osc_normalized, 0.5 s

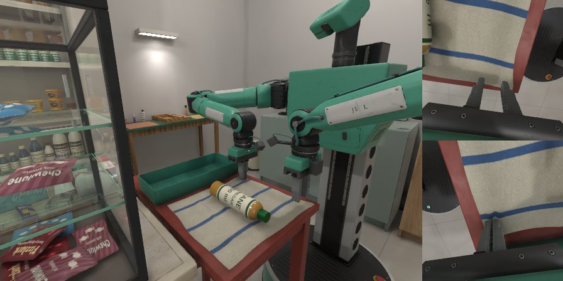R 417 -144 14, 0 1 -100, 100 4 0, 2. L 419 85 42, 0 -1 -100, -100 -5 0, 30. Camera 909 358 347, -55 -79 -26, -81 58 -3

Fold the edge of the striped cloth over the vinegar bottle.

[0.000, 0.000, 0.000, 0.000, 0.000, 0.000, 0.99, -0.065, -0.024, -0.172, 0.000, 0.000, 0.000, 0.45]
